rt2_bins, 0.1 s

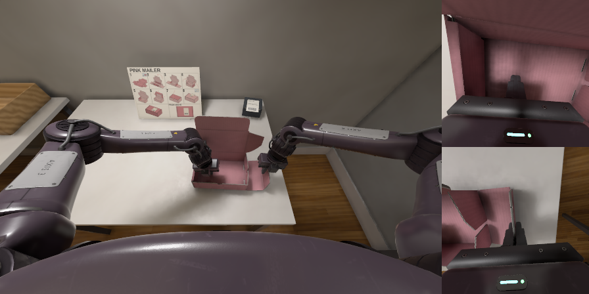R 438 -209 52, 1 8 -100, -5 -100 -8, 3. L 451 51 16, 14 -14 -98, -5 -99 13, 0. Base. Head 0 54. Camera 124 -1 689, 58 0 -81, 0 -100 0

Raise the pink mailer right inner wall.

0 128 128 128 128 128 128 255 128 128 128 128 128 128 255 128 128 128 128 128
